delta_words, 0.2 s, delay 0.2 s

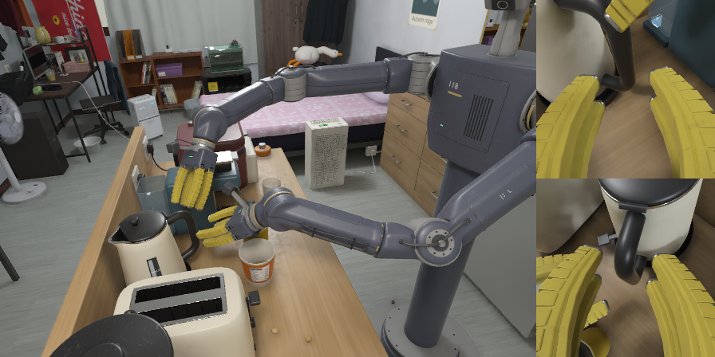R -243 514 728, -27 74 -62, -74 25 63, 47. L -190 584 704, -84 47 27, 30 -1 95, 47. Camera 723, -2 52 86, 100 5 0

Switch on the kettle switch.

R up 1 away 1 tipaway 0 close 1 L right 72 up 57 near 24 tipaway 0 close 1
